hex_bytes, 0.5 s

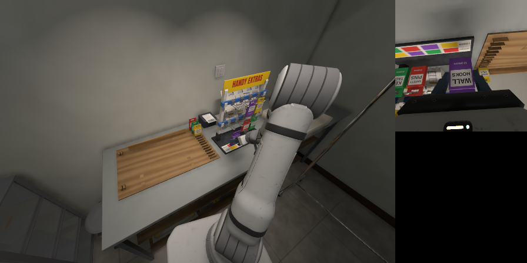R 239 576 583, -33 70 63, -88 0 -47, 57. Base. Head -14 41. Camera 715, 0 66 75, 100 0 0

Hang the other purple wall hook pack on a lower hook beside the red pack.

7DE3909127E78067DF848800800800800800
